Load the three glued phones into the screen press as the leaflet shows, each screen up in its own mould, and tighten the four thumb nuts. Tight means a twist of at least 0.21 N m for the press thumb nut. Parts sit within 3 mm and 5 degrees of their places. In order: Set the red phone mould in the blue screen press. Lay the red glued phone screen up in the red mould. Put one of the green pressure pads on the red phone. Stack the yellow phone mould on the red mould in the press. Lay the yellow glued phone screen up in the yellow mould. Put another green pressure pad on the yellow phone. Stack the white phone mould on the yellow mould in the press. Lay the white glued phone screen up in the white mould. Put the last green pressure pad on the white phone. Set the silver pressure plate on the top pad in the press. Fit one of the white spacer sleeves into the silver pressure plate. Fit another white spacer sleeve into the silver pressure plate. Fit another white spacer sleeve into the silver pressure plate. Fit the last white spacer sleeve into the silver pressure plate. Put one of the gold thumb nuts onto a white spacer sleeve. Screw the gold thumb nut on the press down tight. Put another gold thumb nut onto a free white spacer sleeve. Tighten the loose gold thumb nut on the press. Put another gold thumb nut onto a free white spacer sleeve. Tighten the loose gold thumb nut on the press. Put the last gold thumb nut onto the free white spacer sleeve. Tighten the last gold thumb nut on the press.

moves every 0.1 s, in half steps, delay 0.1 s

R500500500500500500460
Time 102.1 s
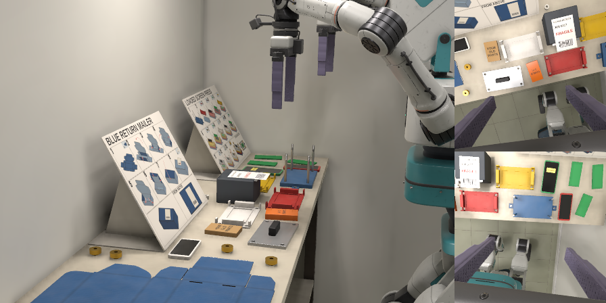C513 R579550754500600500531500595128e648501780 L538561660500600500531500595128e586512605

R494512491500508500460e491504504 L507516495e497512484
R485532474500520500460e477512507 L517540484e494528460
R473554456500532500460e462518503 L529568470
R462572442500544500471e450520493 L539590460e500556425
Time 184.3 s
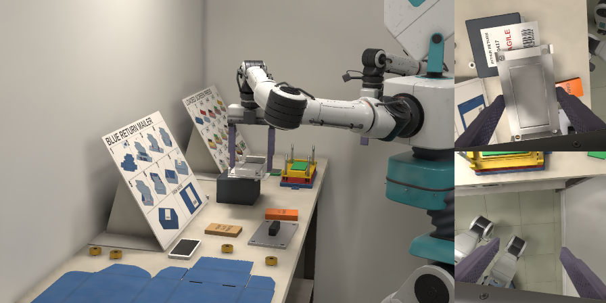C513 R618605758500600500543500590110e679553799 L521609682500600499597500478094e534554609

L562492614
L560492615e487456608
L560492615e497456611
L560492615e507462614
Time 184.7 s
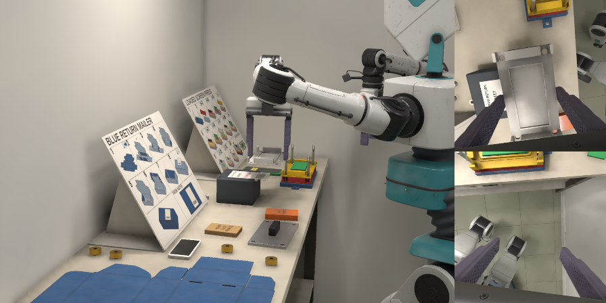C513 R618605758500600500543500590110e679553799 L534607706500600499597500478094e529543632

L560494615e514472616
L560498615e521484618
L560500617e531488616
L558500615e540492613
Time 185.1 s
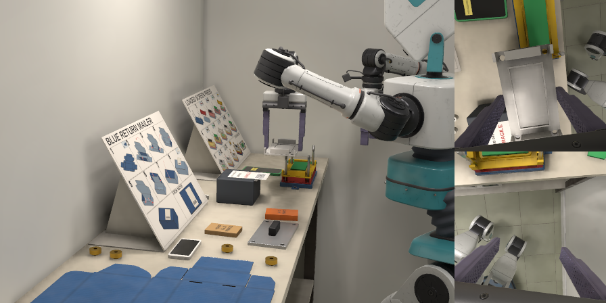C513 R618605758500600500543500590110e679553799 L546606728500600499597500478094e532537658

L556500612e545500609
L552502605e549504597
L537512576
L520520544
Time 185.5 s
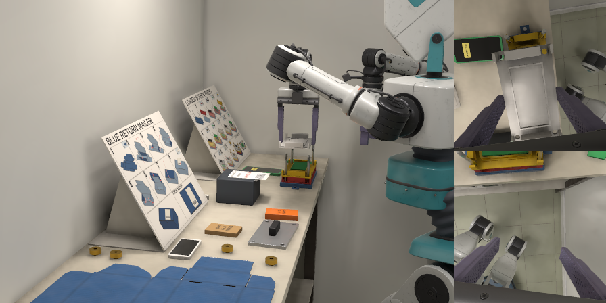C513 R618605758500600500543500590110e679553799 L559606752501600499597499478094e542536682

L505518520
L498512507
hold
L498502501
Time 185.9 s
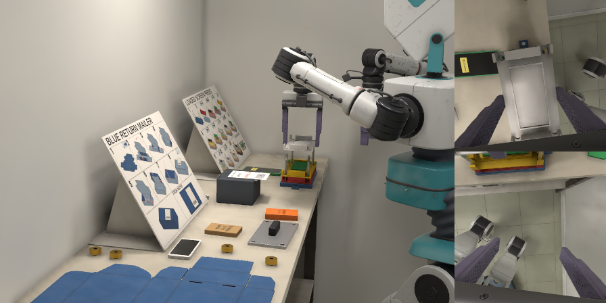C513 R618605758500600500543500590110e679553799 L563610760500600500597500478094e545538687

hold
hold
L499500498
L499504498500502500500
L497508499
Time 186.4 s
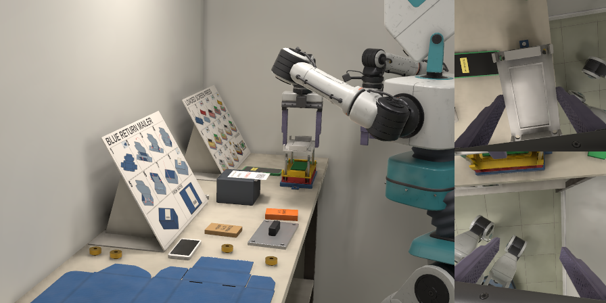C513 R618605758500600500543500590110e679553799 L563610760500600500597500478094e545539687

L499514498
L500516500
L500520500
L500530500
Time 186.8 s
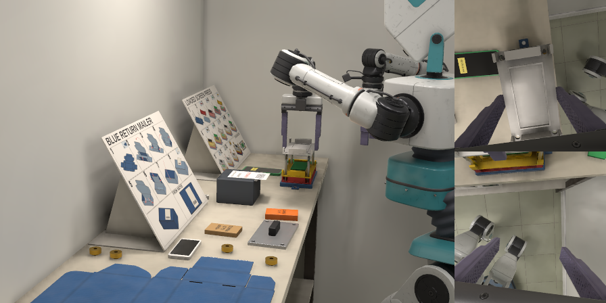C513 R618605758500600500543500590110e679553799 L563613760500600500597500477094e544540687

L500542500
L500546500e498514507
L500544500
L502532499
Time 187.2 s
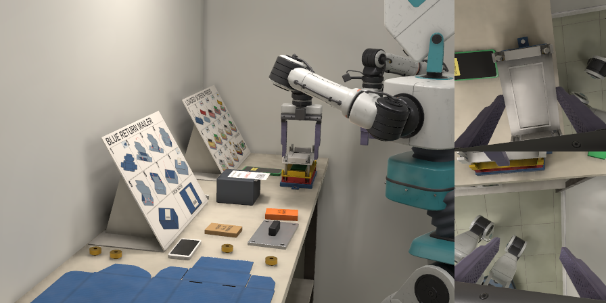C513 R618605758500600500543500590110e679553799 L563622760500600500597500477094e543543688

L500518500
L500506500
L500500500
hold
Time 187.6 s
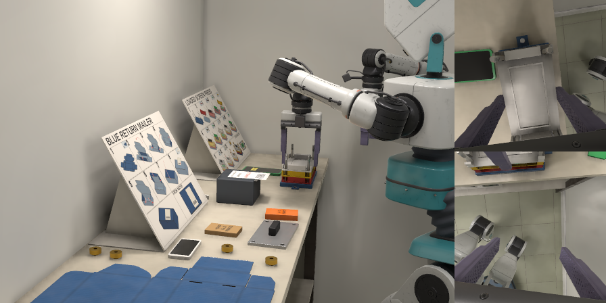C513 R618605758500600500543500590110e679553799 L563626760500600500597500477094e543545689

hold
L500500500500500500510
L500500500500500500507
hold
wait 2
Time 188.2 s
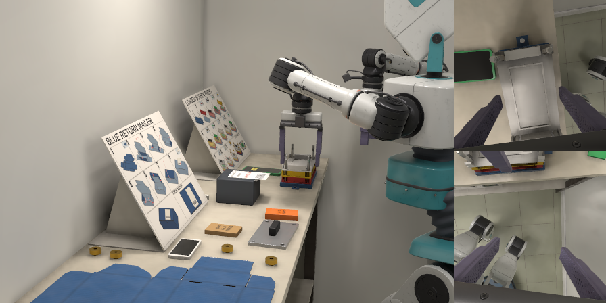C513 R618605758500600500543500590110e679553799 L563626760500600500597500477104e543545689

hold
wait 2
L499470498
L495440491
L482418468
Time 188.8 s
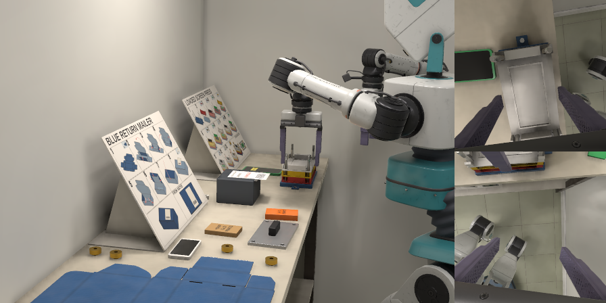C513 R618605758500600500543500590110e679553799 L563626760500600500597500477101e543545688

L468418439500500500465e477454436
L455438414
L446466396
L442492389
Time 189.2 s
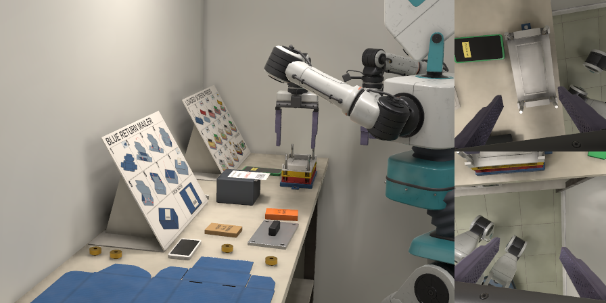C513 R618605758500600500543500590110e679553799 L556608748500600501597500477101e538536675

L441506387e468510386
L440514385498498501500e476514385
L440516385e483526385
L439518388e492532386
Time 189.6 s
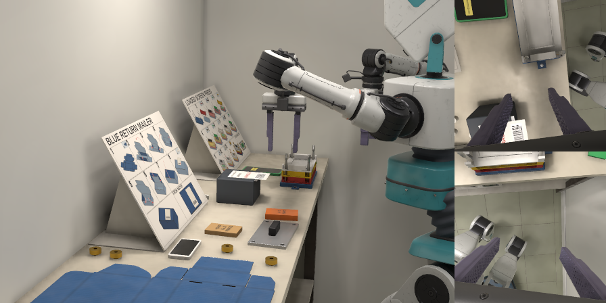C513 R618605758500600500543500590110e679553799 L544608724500600501597500477066e530538649

L441518387
L441516387
L440518385
L438518386
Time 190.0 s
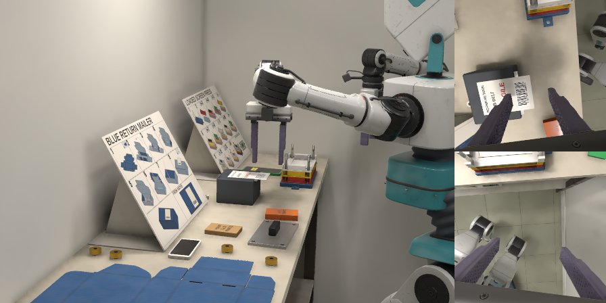C513 R618605758500600500543500590110e679553799 L531611699500600501597500478066e530547623

L438518386
L439518388
L439518388
L438518386
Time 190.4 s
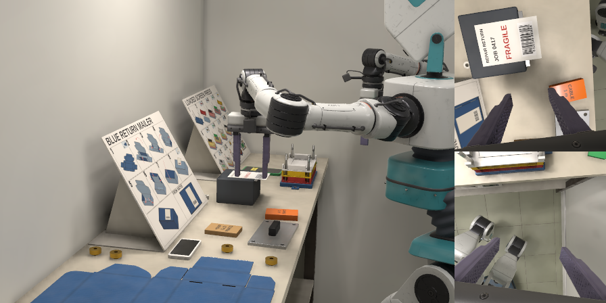C513 R618605758500600500543500590110e679553799 L518615675500600501597500478066e537560602

L438518386
L438518386e539542461
L438518386e535538466
L438518386e529532475
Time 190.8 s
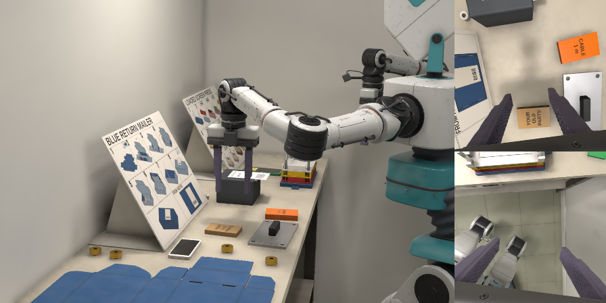C513 R618605758500600500543500590110e679553799 L505619650500600501597500478066e546571590

L438520384496498501500e525526481
L437518387
L437518387
L439518388
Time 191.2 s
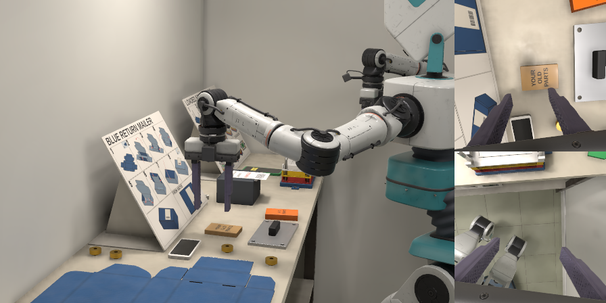C513 R618605758500600500543500590110e679553799 L492624626501600501598499478066e552576585

L444516395
L454510419
L468506446
L480502473
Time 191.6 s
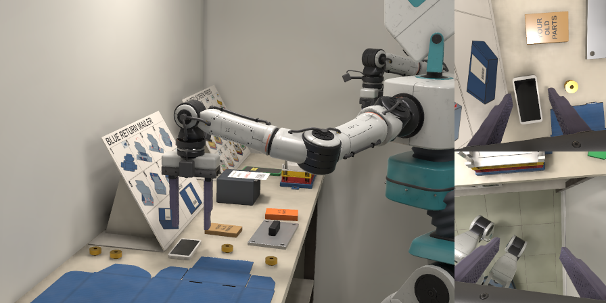C513 R618605758500600500543500590110e679553799 L482627606501600501598499478066e551575585

L490500491
hold
hold
L499512498e502508499
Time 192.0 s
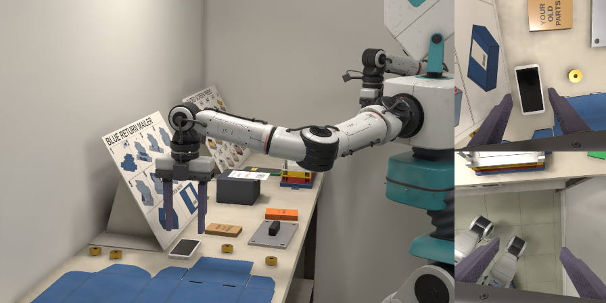C513 R618605758500600500543500590110e679553799 L478628601500600500598500478066e551574586

L499526496500498500500e502508499
L499538498e502510499
L500542500
L500536500
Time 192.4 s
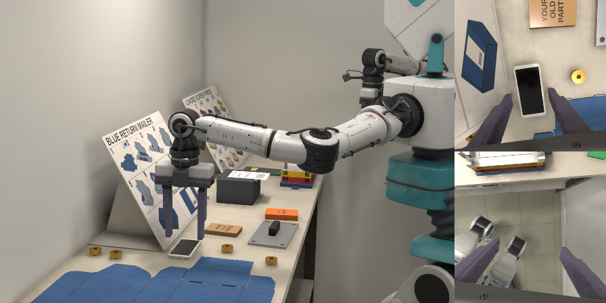C513 R618605758500600500543500590110e679553799 L478632601500600500598500479066e551576586

L500524500
L500514500
L500510500
hold
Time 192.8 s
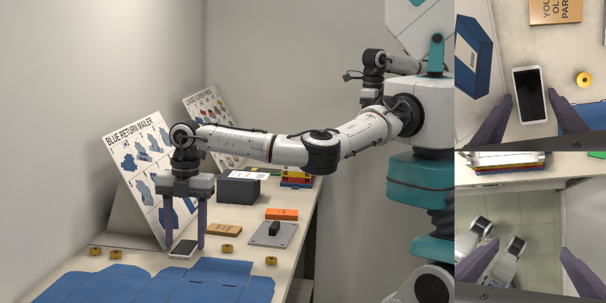C513 R618605758500600500543500590110e679553799 L478637601499600500598501479065e552576585

L500508500499500498480
hold
hold
hold
hold
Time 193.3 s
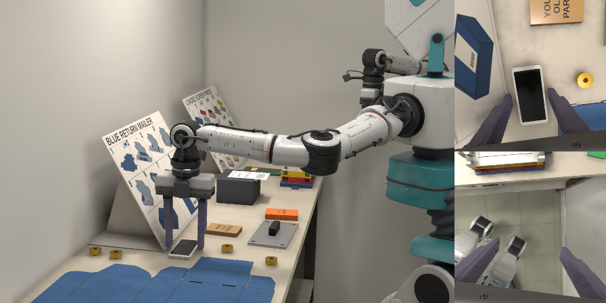C513 R618605758500600500543500590110e679553799 L478638601499600500598501479065e552577585

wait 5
L499504498500500500513
hold
hold
hold
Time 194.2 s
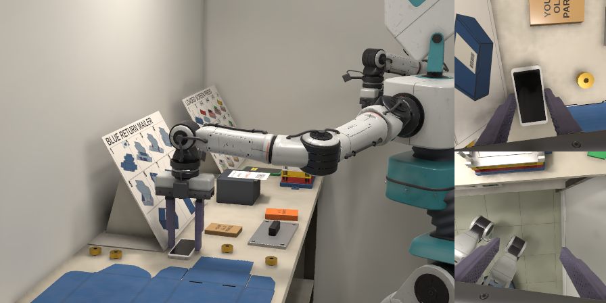C513 R618605758500600500543500590110e679553799 L478638601499600500598501479053e552576585

L500504500
hold
L502490499
L502466499
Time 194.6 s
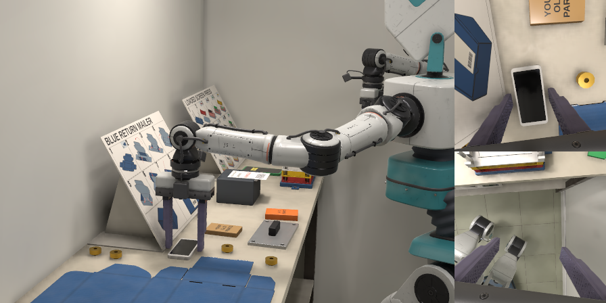C513 R618605758500600500543500590110e679553799 L478638601499600500598501479065e552576585

L500448500
L500448500
L500464500
hold
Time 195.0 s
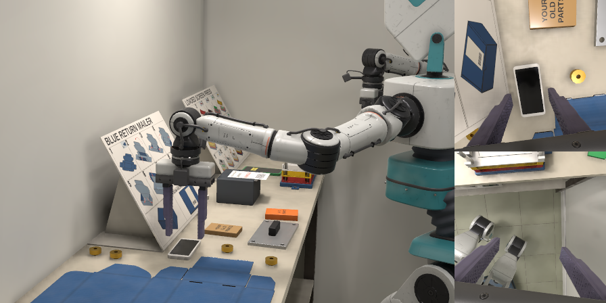C513 R618605758500600500543500590110e679553799 L478631601499600500598501479066e551575586

hold
L500500500
hold
L499500496
L496500489
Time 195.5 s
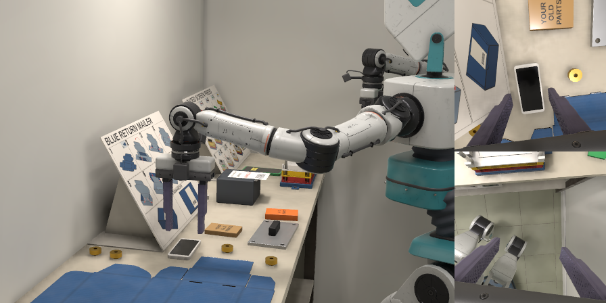C513 R618605758500600500543500590110e679553799 L478627601500600500598500479066e551575586

L496500489
L498500494
hold
hold
